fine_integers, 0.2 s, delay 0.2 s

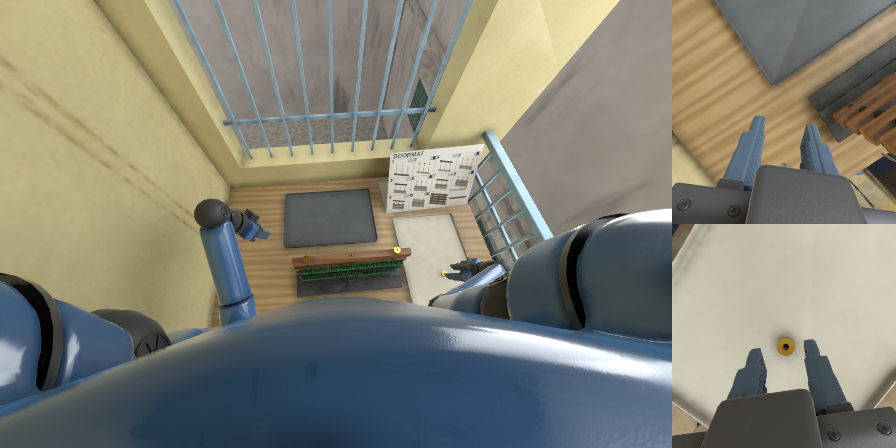R 277 -506 69, 26 26 -93, 71 -71 0, 38. L 425 212 308, 22 -22 -95, -71 -70 0, 36. Base. Camera 92 -6 988, 44 -4 -90, -10 -100 0
27688,-50631,6897,-27284,-11351,-5184,3843,42542,21224,30784,27585,-11556,4383,3640,0,0,0

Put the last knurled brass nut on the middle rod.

28247,-50050,3095,-27289,-11349,-5179,3843,42541,21202,30790,27587,-11556,4382,3640,18,11,1
